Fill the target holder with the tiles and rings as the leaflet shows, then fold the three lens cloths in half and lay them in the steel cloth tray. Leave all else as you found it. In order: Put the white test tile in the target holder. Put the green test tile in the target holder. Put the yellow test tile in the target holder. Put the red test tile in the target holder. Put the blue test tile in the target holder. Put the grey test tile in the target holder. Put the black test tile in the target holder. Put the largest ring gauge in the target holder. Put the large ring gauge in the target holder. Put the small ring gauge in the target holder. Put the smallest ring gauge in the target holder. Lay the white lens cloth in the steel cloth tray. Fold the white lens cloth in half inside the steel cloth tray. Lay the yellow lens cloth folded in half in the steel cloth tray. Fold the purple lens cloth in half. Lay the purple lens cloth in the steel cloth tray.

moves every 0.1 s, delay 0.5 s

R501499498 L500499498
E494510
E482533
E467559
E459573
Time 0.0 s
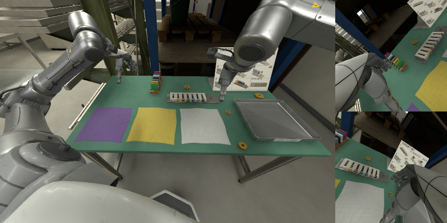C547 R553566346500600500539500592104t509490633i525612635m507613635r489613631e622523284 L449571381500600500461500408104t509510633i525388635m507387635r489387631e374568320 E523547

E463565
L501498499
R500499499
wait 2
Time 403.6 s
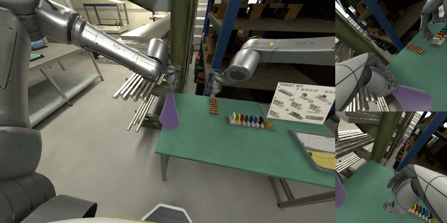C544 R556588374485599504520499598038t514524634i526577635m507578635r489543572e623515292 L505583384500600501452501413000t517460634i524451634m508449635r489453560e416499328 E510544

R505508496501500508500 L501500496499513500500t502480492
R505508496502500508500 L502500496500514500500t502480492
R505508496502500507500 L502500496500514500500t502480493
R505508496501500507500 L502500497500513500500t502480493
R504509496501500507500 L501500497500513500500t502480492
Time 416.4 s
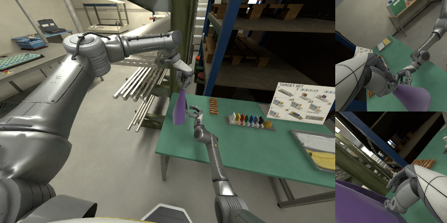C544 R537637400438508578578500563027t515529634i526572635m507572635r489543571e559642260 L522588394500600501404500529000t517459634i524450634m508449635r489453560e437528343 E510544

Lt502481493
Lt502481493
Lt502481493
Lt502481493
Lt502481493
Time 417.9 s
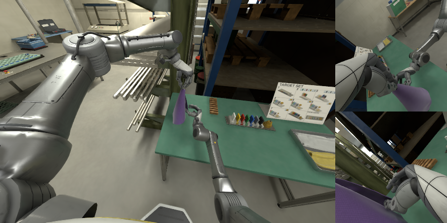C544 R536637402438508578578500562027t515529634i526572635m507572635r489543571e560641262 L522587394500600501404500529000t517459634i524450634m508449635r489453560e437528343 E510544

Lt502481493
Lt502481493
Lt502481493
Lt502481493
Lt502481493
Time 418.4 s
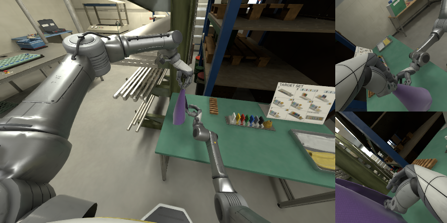C544 R536637402438508578578500562027t515529634i526572635m507572635r489543571e560641262 L522587394500600501404500529000t517459634i525450634m508450635r489453560e437528343 E510544

Rt500501500m500499500 Lt502481493
R499498498t501504500i500497500m500495500 Lt502481492
R498498498t501505500i500496500 Lt502481492
R497499498i500496500m500494500 Lt502481493
R497499497t501503500i500496500m500494499 Lt502481493
R498499497t500503500i500496500m500494499 Lt502481493
R498499498t500503500i500496500m500495500 Lt502481493
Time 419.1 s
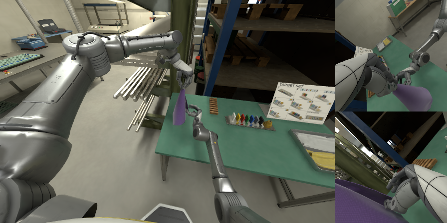C544 R536637402438508578578500562025t515530634i526572635m507571636r489543571e559641261 L522587394500600501404500529000t517459634i525450634m508450635r489453560e437528343 E510544

Rt501503500i500496500m500496500 Lt502481493
Rt501503500i500496500m500496500 Lt502481493
Rt501504500i500496500m500495500 Lt502481493
Ri500495500m500496500 Lt502481493
Rt501503500i500495500m500495500 Lt502481493
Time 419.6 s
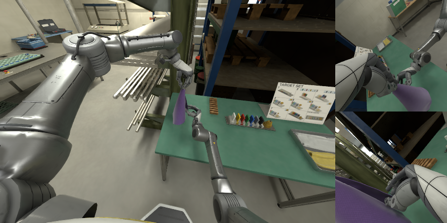C544 R535637402438508578578500562012t516536634i526565635m507562635r489543571e558641261 L522587394500600501404500529000t517459634i525450634m508450635r489453560e437528343 E510544

Rt501503500i500495500m500495500 Lt502481493
Rt501503500i499495500m500495500 Lt502481493
Rt501504500i499495499 Lt502481493
Rt501506500i500495499 Lt502481493
Lt502481493
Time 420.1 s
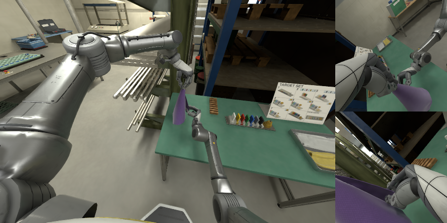C544 R535637402438508578578500562000t517540634i526558635m507555635r489543571e558641261 L522587394500600501404500529000t517459634i525450634m508450635r489453560e437528343 E510544

Rt501508497i499497499m499495497 Lt502481492
Rt502517494i497493497m498491495r500500497 Lt502481492
Rt503524491i496489496m498487493 Lt502481493
Rt503524491r500500497 Lt502481493
Rt503523491r500500497 Lt502481493
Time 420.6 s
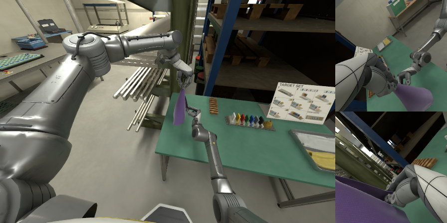C544 R535637402438508578578500562000t517541636i527553636m508554637r489543571e558641261 L522587394500600501404500529000t517459634i525450634m508449635r489453560e437528343 E510544

Rt503523491r500500497 Lt502481493
Rt503523491r500500497 Lt502481493
Rt503523491r500501497 Lt502481493
Rt503523491r500501497 Lt502481493
Rt503523491r500501497 Lt502481493
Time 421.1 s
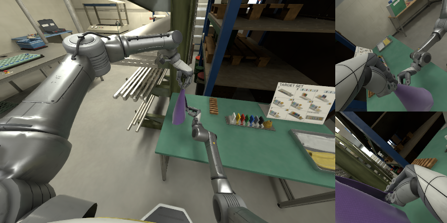C544 R535637402438508578578500562000t517542635i527552635m505552636r489544568e558641261 L522587394500600501404500529000t517459634i525450634m508450635r489453560e437528343 E510544

Rt503523491r500501497 Lt502481493
Rt503523491 Lt502481493
Rt503523491r500501499 Lt502481493
Rt503523491r500501499 Lt502481493
Rt503523491 Lt502481493
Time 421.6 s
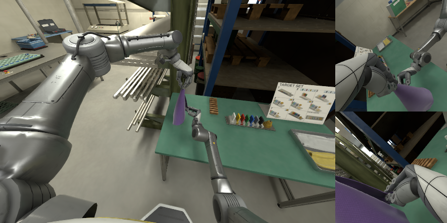C544 R535637402438508578578500562000t517542635i527552635m505552636r489544563e558641261 L522587394500600501404500529000t517459634i525450634m508450635r489453560e437528343 E510544

Rt503523491 Lt502481492
Rt503523491 Lt502481492
Rt503523491 Lt502481493
Rt503523491 Lt502481493
Rt503523491 Lt502481493
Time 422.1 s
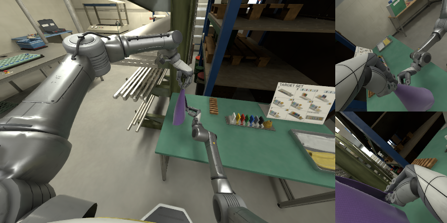C544 R535637402438508578578500562000t517542635i527552635m505552636r489546560e558641261 L522587394500600501404500529000t517459634i525450634m508449635r489453560e437528343 E510544

Rt503523491 Lt502481493
Rt503523491 Lt502481493
Rt503523491 Lt502481493
Rt503523491 Lt502481493
Rt503523491 Lt502481493
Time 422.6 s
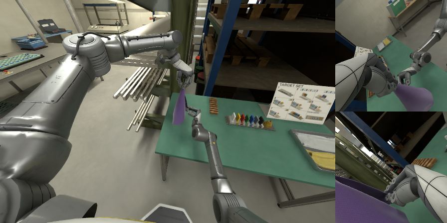C544 R535637402438508578578500562000t517542635i527552635m505552636r489546560e558641261 L522587394500600501404500529000t517459634i525450634m508450635r489453560e437528343 E510544

Rt503523491 Lt502481493
Rt503523491 Lt502481493
Rt503523491 Lt502481493
Rt503523491 Lt502481493
Rt503523491 Lt502481493
Rt503523491 Lt502481492
Rt503523491 Lt502481492
Rt503523491 Lt502481493
Rt503523491 L500499498499499500500t502481493
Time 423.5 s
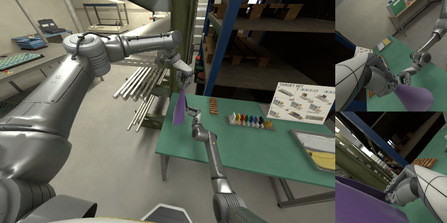C544 R535637402438508578578500562000t517542635i527552635m505552636r489546560e558641261 L522587394500600501404500529000t517459634i525450634m508450635r489453560e437528343 E510544

R501498498499499499500t503523491 Lt502481493
R502498498498498498500t503523491 L499500498t502481493
R504498497497498498500t503523491 Lt502481493
R505497497497498497500t503523491 L498501498t502481493
R507496496496497496500t503523491 L498501497t502481493
R508495495494496495500t503523491 L497501497t502481493
R509494495494496495500t503523491 L497501497500499500500t502481493
